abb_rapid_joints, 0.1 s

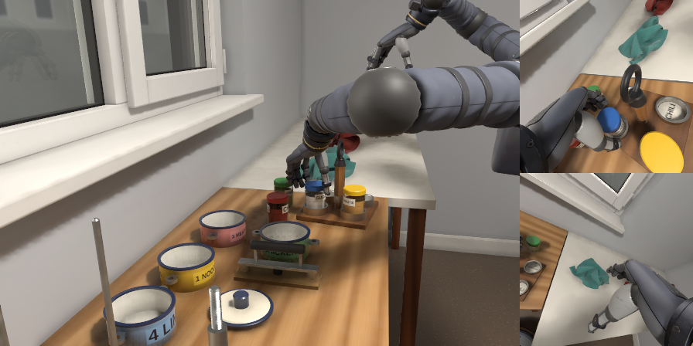R joints 119 37 -80 121 -92 98 -96, 431 -89 332, 0 0 -100, 100 0 0, 96, tips 15 -12 123, 21 106 124, 4 106 125, -13 107 122, -28 104 102. L joints 100 72 -111 122 75 -41 37, 477 227 84, -8 -18 -98, -93 38 0, 72, tips 15 -4 125, 21 -90 126, 4 -90 126, -13 -91 122, -27 -96 106. Torso joints 602. Camera -39 1083 413, 60 -75 -28, -78 -62 -3
T_ROB_R: MoveAbsJ [119.5,36.8,-79.9,121.1,-92.3,97.9,-96.4], vmax, fine, tool0;
T_ROB_R: g_MoveTo 96.0;
T_ROB_R: Set_thumb [15.0,-12.0,123.1];
T_ROB_R: Set_index [21.1,105.6,124.2];
T_ROB_R: Set_middle [3.9,106.3,125.3];
T_ROB_R: Set_ring [-12.5,106.7,121.6];
T_ROB_R: Set_little [-28.2,104.3,102.2];
T_ROB_L: MoveAbsJ [99.9,72.1,-111.0,121.7,75.0,-41.4,37.0], vmax, fine, tool0;
T_ROB_L: g_MoveTo 71.5;
T_ROB_L: Set_thumb [15.3,-3.7,124.7];
T_ROB_L: Set_index [20.9,-90.3,125.6];
T_ROB_L: Set_middle [3.8,-90.2,125.7];
T_ROB_L: Set_ring [-12.6,-90.6,122.0];
T_ROB_L: Set_little [-27.4,-96.3,106.4];
Set_torso [602.2];

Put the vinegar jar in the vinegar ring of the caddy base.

T_ROB_L: g_MoveTo 72.0;
T_ROB_L: Set_thumb [15.3,-3.5,124.6];
T_ROB_L: Set_index [20.8,-90.1,125.6];
T_ROB_L: Set_middle [3.8,-90.5,125.7];
T_ROB_L: Set_ring [-12.6,-91.0,122.0];
T_ROB_L: Set_little [-27.4,-93.3,107.4];
